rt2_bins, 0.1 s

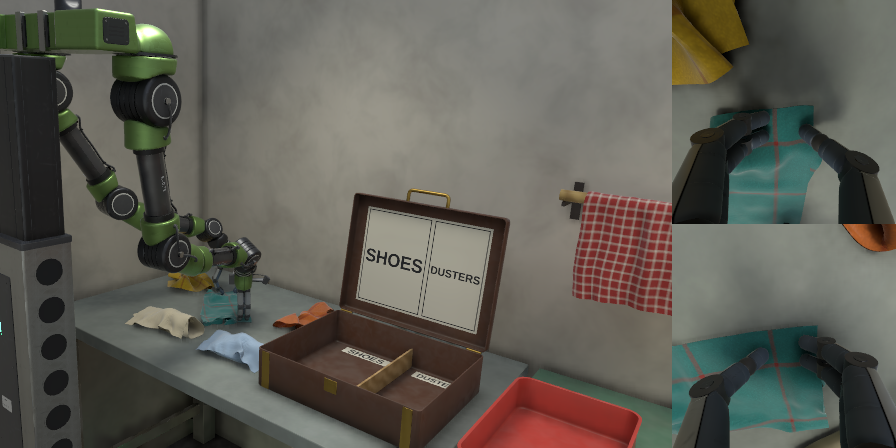R 511 -124 799, 0 0 -100, -66 -75 0, 33, tips 0 -26 146, 12 24 147, -12 24 146. L 635 68 799, 0 0 -100, 79 -62 0, 31, tips 0 25 145, 12 -24 146, -12 -23 146. Base. Camera -783 -1378 1532, 80 56 -23, 58 -81 5

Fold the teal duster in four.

0 128 128 126 128 128 128 189 128 128 128 128 128 128 128 128 128 128 127 127 128 128 128 191 128 128 128 128 128 128 128 128 128 128 128 128
